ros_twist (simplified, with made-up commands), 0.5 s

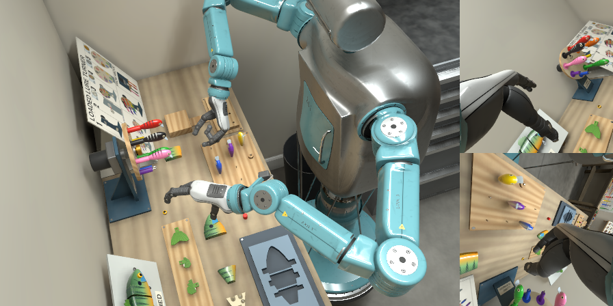R 448 -119 146, 81 5 -59, -38 81 -45, 16, tips 15 25 125, 15 69 125, 7 43 73. L 535 186 264, 45 -25 -86, -74 43 -51, 96, tips 15 12 123, 21 -106 124, 4 -106 125. Base. Camera 550 783 1182, -13 -61 -78, -95 29 -8

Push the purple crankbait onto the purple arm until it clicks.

right_twist: {linear: {x: -0.060, y: -0.003, z: -0.010}, angular: {x: -0.52, y: 0.71, z: 0.56}}
right_gripper: {position: 0.016}
right_thumb: {thumb_x: 0.000, thumb_y: 0.000, thumb_z: 0.000}
right_index: {index_x: 0.000, index_y: 0.000, index_z: 0.000}
right_middle: {middle_x: 0.000, middle_y: 0.000, middle_z: 0.000}
left_twist: {linear: {x: 0.000, y: 0.000, z: 0.000}, angular: {x: 0.00, y: 0.00, z: 0.00}}
left_gripper: {position: 0.096}
left_thumb: {thumb_x: 0.000, thumb_y: 0.000, thumb_z: 0.000}
left_index: {index_x: 0.000, index_y: 0.000, index_z: 0.000}
left_middle: {middle_x: 0.000, middle_y: 0.000, middle_z: 0.000}
cmd_vel: {linear: {x: 0.000, y: 0.000}, angular: {z: 0.000}}
